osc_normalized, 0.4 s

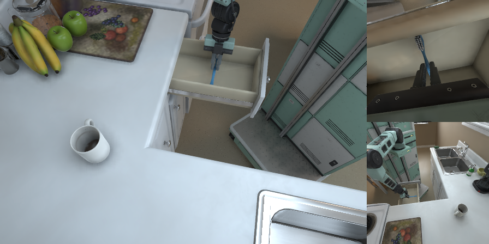R 463 -346 63, 25 25 -93, -71 71 0, 11. Camera 916 135 861, -23 -38 -90, -84 54 -1

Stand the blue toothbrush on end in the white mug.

[0.136, 0.033, 0.605, 0.033, -0.206, 0.113, 0.99]
